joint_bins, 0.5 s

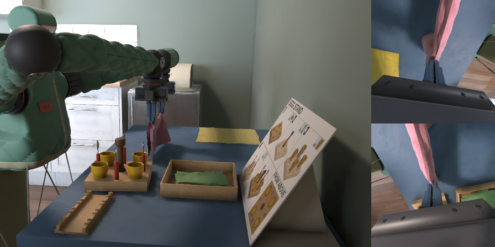R joints 114 40 -101 122 -72 84 -16, 605 -75 148, -1 0 -100, 99 11 -1, 2. L joints 107 46 -93 127 105 -91 -3, 582 121 147, -1 0 -100, -99 -12 1, 2. Torso joints 461. Base. Camera 994 -1276 419, -21 95 -22, 98 22 2

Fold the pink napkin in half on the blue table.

119 121 126 107 130 131 112 0 120 125 125 108 128 127 111 0 129 128 128 128
